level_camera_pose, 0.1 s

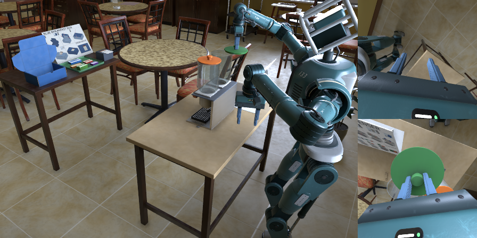R 343 526 1724, 0 100 -1, -7 -1 -100, 30. L 278 617 1021, 0 100 0, -98 0 20, 55. Base. Camera 1009, 0 51 86, 100 -1 0
R586632681500600499493499400030 L570654505500600500402500520055 B500500500

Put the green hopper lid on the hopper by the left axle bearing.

R578631694500600500493500400000
